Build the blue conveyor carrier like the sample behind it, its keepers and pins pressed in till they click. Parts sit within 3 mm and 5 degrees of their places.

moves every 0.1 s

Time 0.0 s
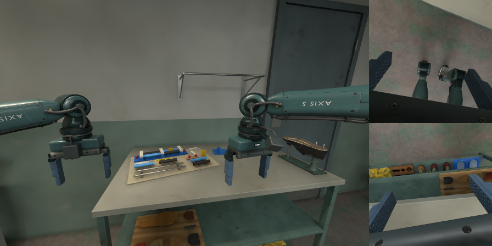C511 R546558332500600501403500474110e601502282 L426559333500600500597500526110e393517266 E485511

hold
R500498500 L500498500
R500491500e500491500 L500491500e500491500
R500483500e500482500 L500483500e500482500
R500476500e500476500 L500476500e500476500
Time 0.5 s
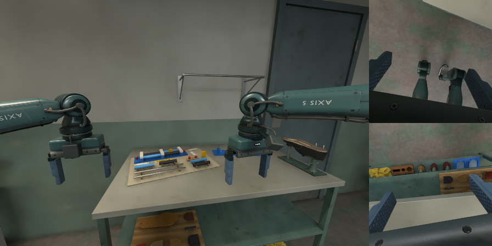C511 R546557332500600501403500474110e601502281 L426558333500600500597500526110e394517266 E485511

R500472500e499476499 L500473500e501476500
R500473500e499477499 L500473500e501477500
R500478500e500479500 L500477500e500479500
R500480500e500479500 L500479500e500479500
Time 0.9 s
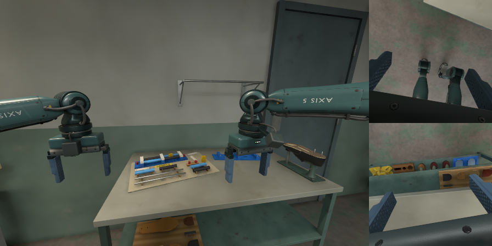C511 R546556332500600501403500474110e601502281 L426557333500600500597500526110e394517266 E485511

R500480500e500479500 L500480500e500479500
R500480500e500479500 L500480500e500479500
R500484500e501480501 L500485500e498481500
Re501488502 L500493500e498488500
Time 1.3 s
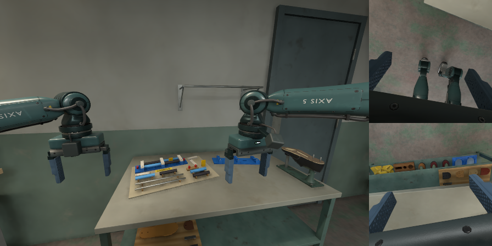C511 R546557332500600501403500474110e601502281 L426558333500600501597500526110e394517266 E485511

hold
hold
hold
hold
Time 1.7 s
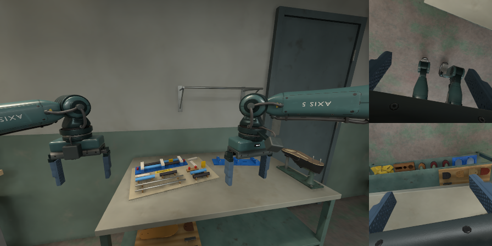C511 R546558332500600501403500474110e602502282 L426559333500600500597500526110e393518266 E485511

hold
B501498501
B504493503
B507487505
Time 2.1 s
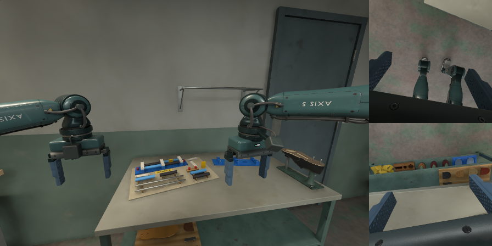C511 R546558332500600501403500474110e602502282 L426559333500600501597500526110e394518266 E485511

B510481507
B513476508
B516471510
B517468511
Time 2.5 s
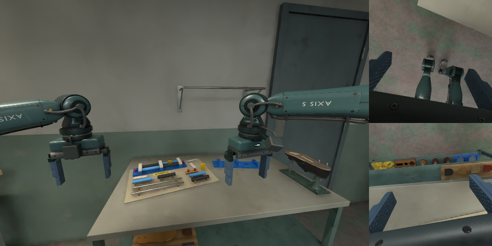C511 R546558332500600501403500474110e602502282 L426559333500600501597500526110e394517266 E485511

B519465513
B520464513
B520463514
B520463514
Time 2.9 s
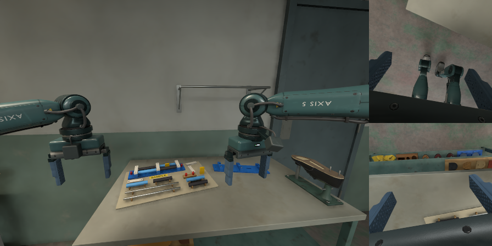C511 R546558332500600501403500474110e601502281 L426559333500600500597500526110e393517265 E485511

B520463513
B519465512
B517468511
B515472511
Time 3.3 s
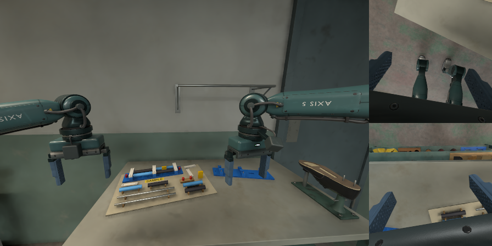C511 R546558332500600501403500474110e601502281 L426559333500600500597500526110e393517265 E485511

B513476509
B511481507
B508486505
B504492503
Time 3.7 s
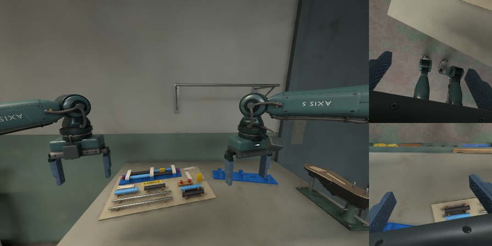C511 R546558332500600501403500474110e601502281 L426559333500600500597500526110e393517265 E485511

hold
B501496501
B504491503
B506484506
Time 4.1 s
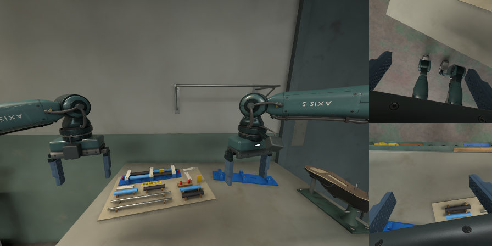C511 R546558332500600501403500474110e602502282 L426559333500600501597500526110e394518266 E485511

B508479507
B510474509
B512471510
B514467512
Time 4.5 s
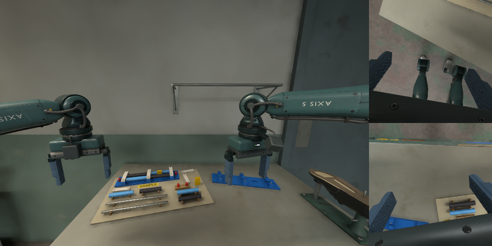C511 R546558332500600501403500474110e602502282 L426559333500600500597500526110e394517266 E485511

B515465512
B515463513
B515462513
B515462514
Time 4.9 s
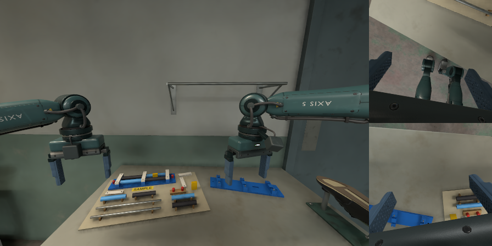C511 R546558332500600501403500474110e602502282 L426559333500600500597500526110e393517266 E485511

B515463513
B514465512
B513468511
B512472510
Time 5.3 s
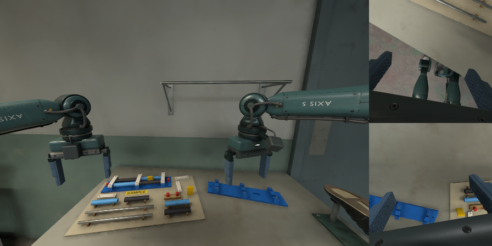C511 R546558332500600501403500474110e601502281 L426559333500600500597500526110e393517266 E485511

B510476509
B508480507
B506485505
B503491503
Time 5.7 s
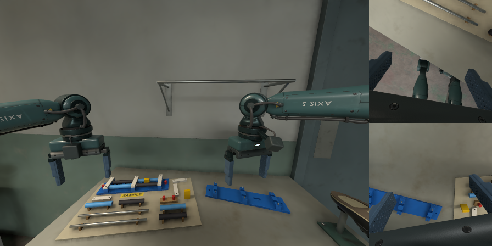C511 R546558332500600501403500474110e601502282 L426559333500600500597500526110e393517266 E485511

hold
hold
hold
hold
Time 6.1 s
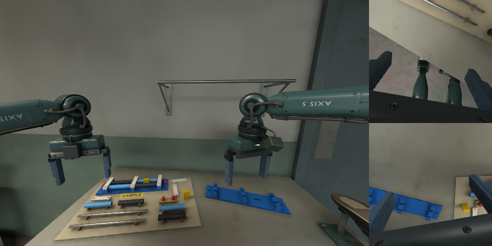C511 R546558332500600501403500474110e602502282 L426559333500600500597500526110e394517266 E485511

hold
hold
hold
E501510
E504535
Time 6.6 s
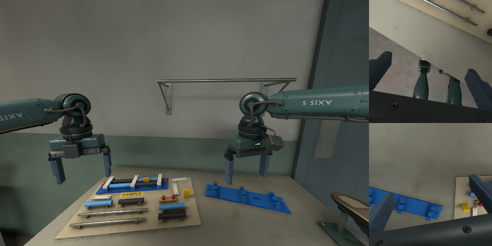C512 R546558332500600501403500474110e602502281 L426558333500600500597500526110e394517266 E485512

E508568
E512596
E513607
E512597
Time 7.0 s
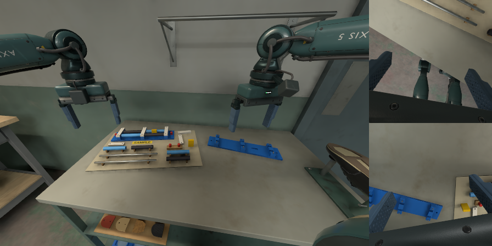C533 R551549330500600501402500479110e604493277 L431550337500600500598500521110e396508272 E487533

E508567
hold
hold
hold
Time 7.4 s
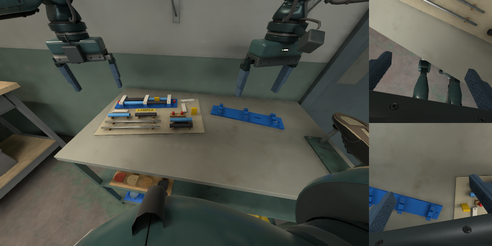C543 R553545331500600501402500481110e605489277 L434546341500600500598500519110e397505276 E488543

hold
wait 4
R502500500500502500500
R504500501500505500500
R506499501501508501500
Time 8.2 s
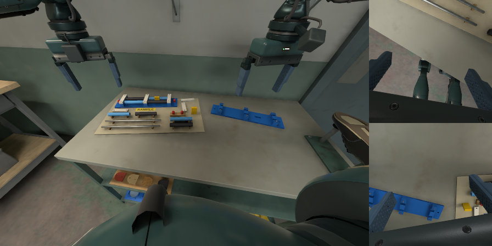C544 R554545331500600501401500484110e605489276 L434546341500600500598500519110e397505276 E488544

R507499501501510501500
R509499501501513501500
R511499501501516501500
R514499501501519502500
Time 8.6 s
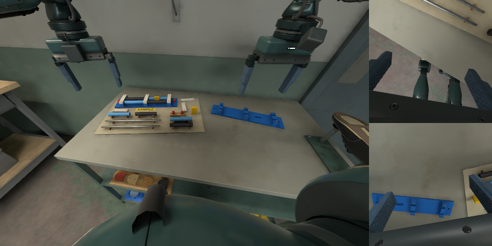C544 R558545331498600502400498502110e608490274 L434546341500600500598500519110e397505276 E488544

R515499501501521502500
R517499501501524502500
R518499501501526503500
R519500501501529504500
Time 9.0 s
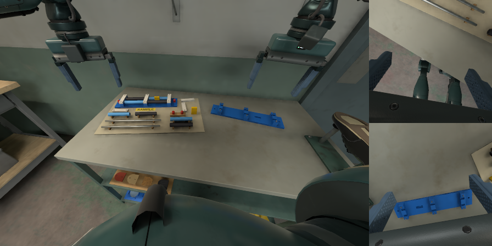C544 R565544332495600505407494535110e612492269 L434546341500600500598500519110e397505276 E488544

R520501500500531504500
R520502499500532505500
R520503499500534505500
R520504499499535506500
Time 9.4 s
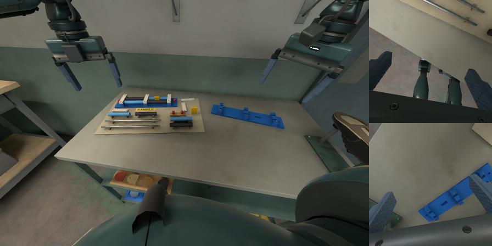C544 R573545331491599508433488573110e616496263 L434546341500600500598500519110e396505276 E489544

R520505499498537507500
R520507498497538508500
R519509498496539509500
R517510498495539509500e511515487
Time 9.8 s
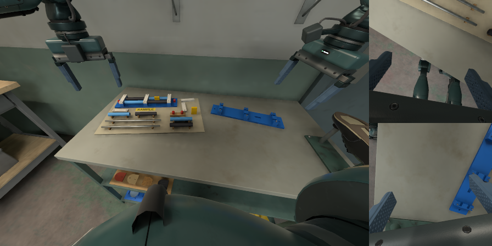C544 R581548331484598511482486597110e621500257 L434546341500600500598500519110e396505276 E488544

R515511498494540510500e512519489
R512513498493540510500e511519490
R510514498492540511500e510520491
R508515498491540511500e510522493
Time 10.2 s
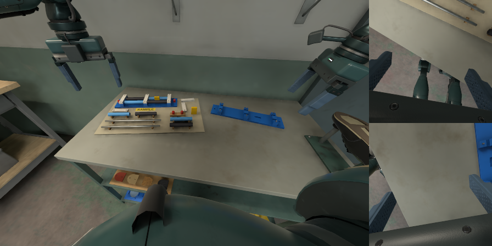C544 R586553330476596513539498592110e625508253 L434546341500600500598500519110e397505276 E488544

R506516499490539511500e509522495
R503517500489538512500e508522497
R500517501487538512500e507521499
R497517501486537512500e506522501
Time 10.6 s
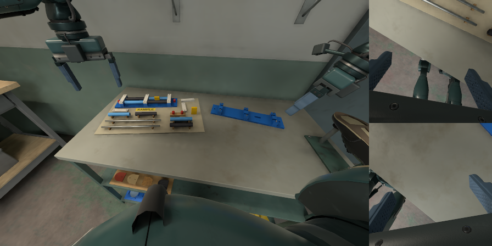C544 R587560330466593514580521557110e629518251 L434546341500600500598500519110e396505276 E488544

R495517502485536511500e505520502
R492517502485534510500e504520504
R490516503484533510500e503519506
R488515503484532510500e502518507
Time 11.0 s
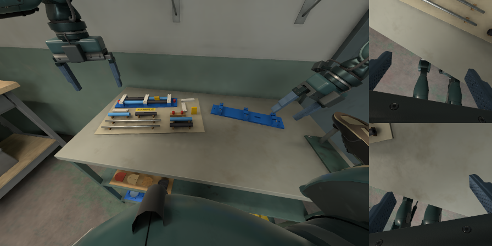C544 R584567331458590512591542507110e631526253 L434546341500600500598500519110e396505276 E488544

R487514504483531509500e502517507
R485513504483529508500e501516510
R484513504483528507500e500515512
R484511504483526506500e500513511
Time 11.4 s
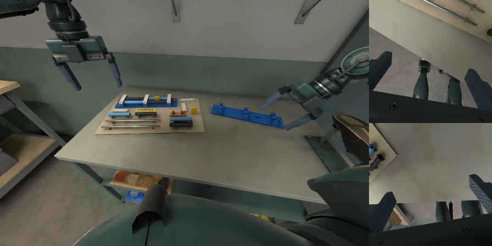C544 R578573332452587510578548459110e631533257 L434546341500600500598500519110e396505276 E488544

R484510503483525506500e500511511
R484509503483524505500e498509512
R484508503484522504500e499508512
R484508503485521503500
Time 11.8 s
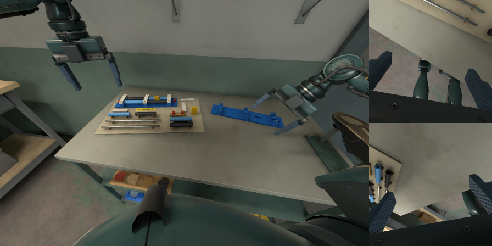C544 R571577334448585506555538426110e630537262 L434546341500600500598500519110e397505276 E488544

R485507503486520502500
R486506503486518502500
R487504502487517501500
R488504502488516501500
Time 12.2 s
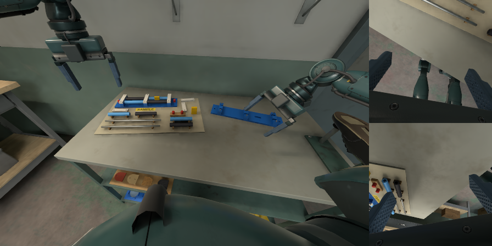C544 R565579335447585503531523408110e629539267 L434546341500600500598500519110e397504276 E488544

R489504502490514500500e497500509 Le500500500
R490504502491513500500e497499508
R490501502491512500500e497499508
R492503500492510500500e499500507
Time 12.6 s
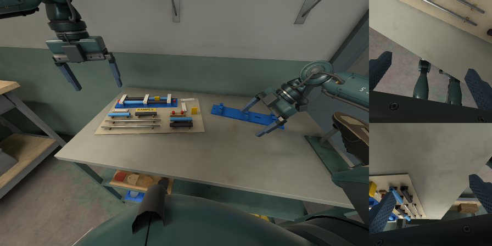C544 R561581336448585502513510401110e628540270 L434546341500600500598500519110e396505276 E488544

R494502501494508499500e499500506
R495502501495507499500e498499504 Le501500500
R496501501496506500500
R497500500497504500500
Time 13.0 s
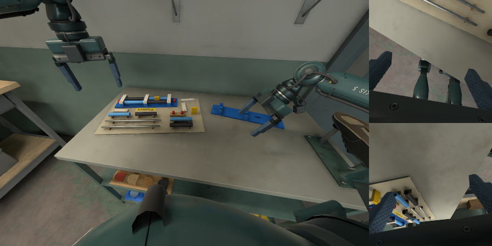C544 R559581336448586501502502400110e627539272 L434546341500600500598500519110e397504276 E488544

R498500500498502500500
R499500500499501500500
hold
hold
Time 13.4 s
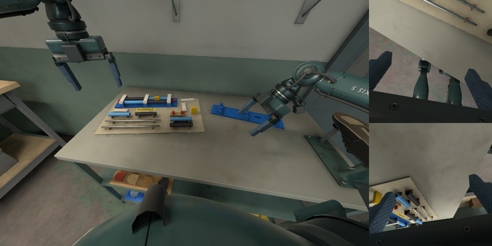C544 R558581336448586500500500400110e627539273 L434546341500600500598500519110e397504276 E488544

R495502504500500500460 L500508503500495499460
R488504509500500500460 L499518507500489499460
R476508519500500500460 L498533513501480498460
R466510527500500500460 L498545517502473497460
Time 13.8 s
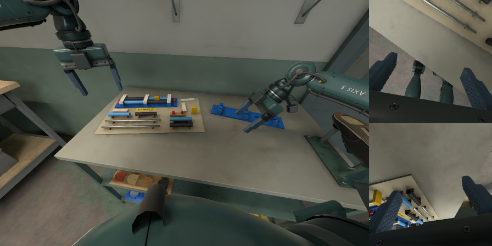C543 R554583340448586500500500400086e625540278 L433553343502600501594498534091e396507278 E489544

R458513532500500500460e475503544 L498553520502468496460
R456514534500500500460 L497555521503467496460
R455513535 L497554522504466496460
R455514535 L497554522504466497462
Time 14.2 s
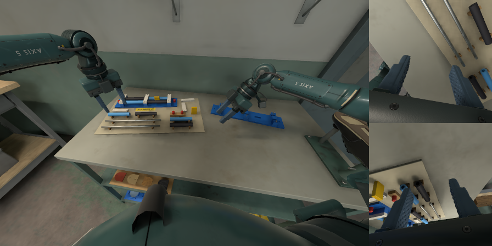C544 R536588354449586500500500400050e613542296 L432575352506600506568491572055e395517281 E488544

R455514535 L497554523504466498500e507520512
R455514535 L497553524505466498500e510519513
R457513534 L496544529505467498500
R461512530 L494533533505469499500
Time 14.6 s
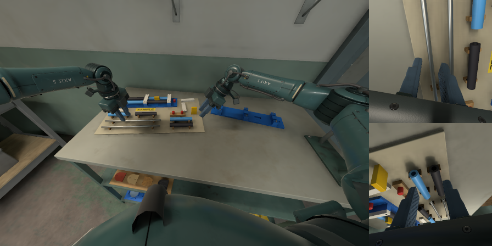C544 R517594368449586500500500400037e595545311 L431596363504599514526485595026e400526287 E488544

R472509523 L495519531504476500500
R482506514 L497508523503484500500
R492502507 L498501513502492500500
hold
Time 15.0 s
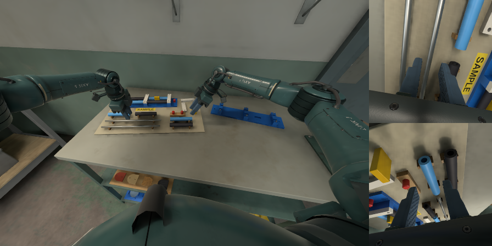C544 R509597375449586500500500400037e584547317 L430602372500598519501481598026e407531292 E488544

hold
hold
L501507501500499500500
L503516502
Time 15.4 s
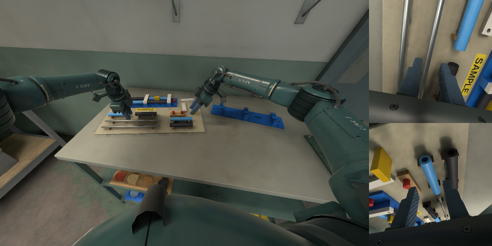C543 R509597375449586500500500400037e584547317 L430603373500598519500481598026e407531293 E488544

L504525503500498500500
L503526503
L502521502
L501513501
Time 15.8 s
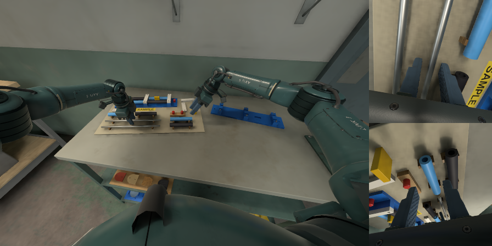C544 R509597375449586500500500400037e585547317 L431613374500598519499481598026e410537294 E488544

hold
L500502500
hold
L500500500500500500474
hold
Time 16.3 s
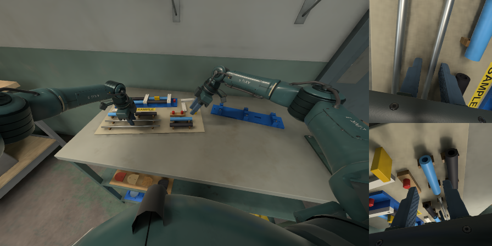C544 R509597375449586500500500400037e585547317 L431614374500598519499481598022e410538294 E488544

hold
L500500500
hold
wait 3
R501504500 L500497500
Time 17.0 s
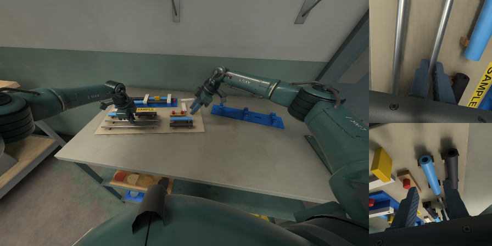C544 R509597375449586500500500400037e585547317 L431614374500598519498481598009e410538294 E488544

R503508501 L500492499
R504510501 L501482499
R504508501 L502473498500499500500
R502505500 L506466490498496500500
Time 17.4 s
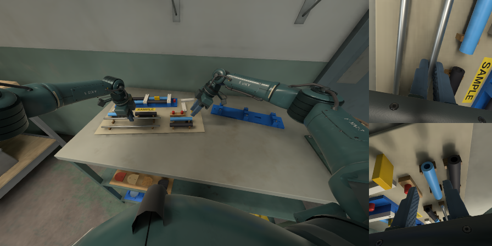C544 R510600376449586500500500400037e585548316 L431607373500598519498481598009e409534294 E488544

R501502500 L511464480496494500500
L518467468494493499500
L524474458493492499500e489471488
L527479452493491499500e490471487
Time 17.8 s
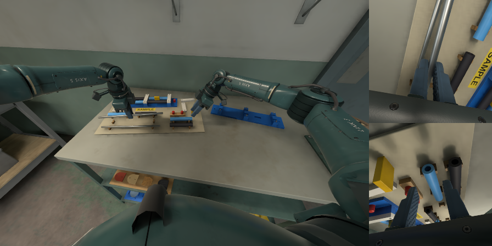C544 R510600376449586500500500400037e585548316 L438594361499599512489488599009e405523290 E488544

L528481450493491499500
L528482451493492498500
L527483454494492498500
L521486464495494499500
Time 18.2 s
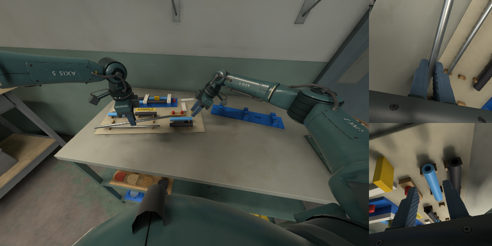C544 R510600376449586500500500400037e585548316 L449587341499600503477497597009e401514285 E488544

L515491476496496499500
L507496489
hold
hold
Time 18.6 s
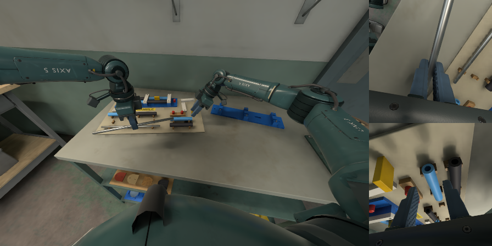C544 R510600376449586500500500400037e585548316 L453585335500600500473500596009e401512283 E488544

hold
R496503500
R490508500
R482515500500499500500
R477520500500498501500
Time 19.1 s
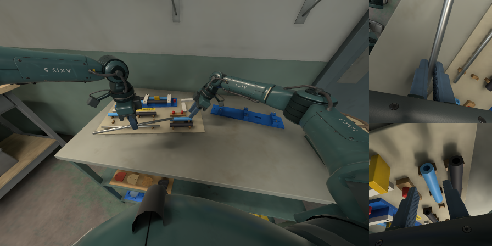C544 R506603376449586500500500400037e582550317 L453585335500600500473500596009e401512284 E488544

R478521499
R484520499
R492514500500500500500
R497509500
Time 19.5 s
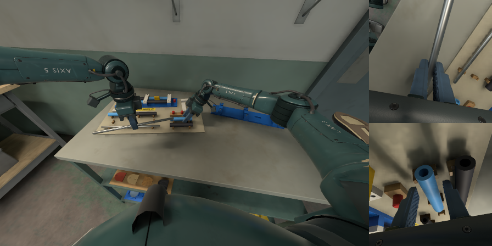C544 R499611376448585499502500400037e576554319 L453585335500600500473500596009e401512284 E488544

hold
hold
R500500500500500500463
hold
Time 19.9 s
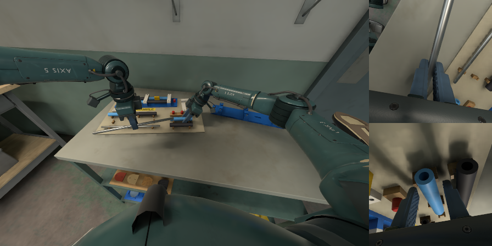C544 R499612376448585499502500400037e575554319 L453585335500600500473500596009e401512284 E488544

hold
hold
hold
hold
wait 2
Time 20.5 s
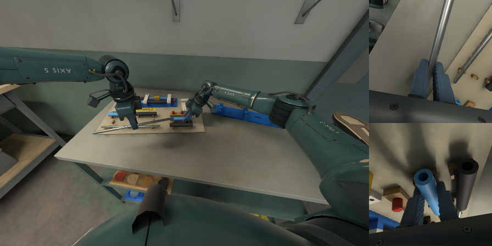C544 R499612376448585499502500400020e575555319 L453585335500600500473500596009e401512284 E488544

R500496500
R500491500
R500482499
R502475497500499500500
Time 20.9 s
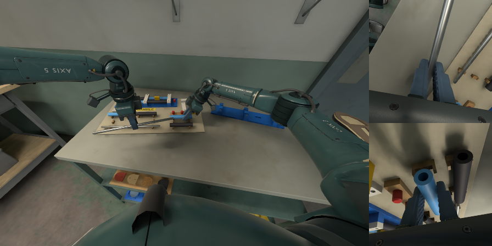C544 R499607375448585499502500400020e576553319 L453585335500600500473500596009e401512283 E488544

R507468490500496500500
R513464482500493500500
R521466471500491500500 L501499499
R527470462500490500500
